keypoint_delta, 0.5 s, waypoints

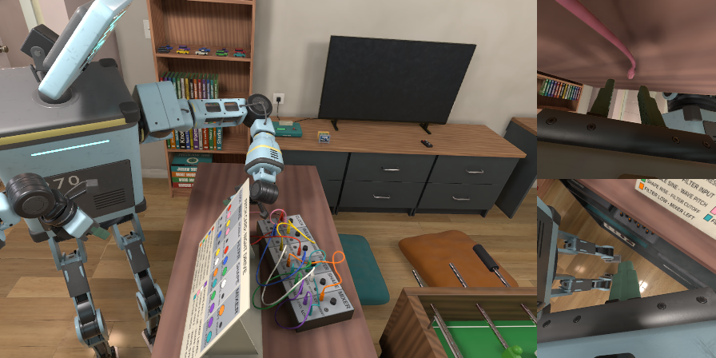R -376 596 610, 33 85 41, 77 0 -63, 0. L -89 746 969, -56 61 56, -70 1 -71, 36. Base. Camera 781, 4 55 83, 100 -7 0

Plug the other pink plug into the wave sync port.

R500500500496500503503500497 L497504497514501515494502491 B500500500
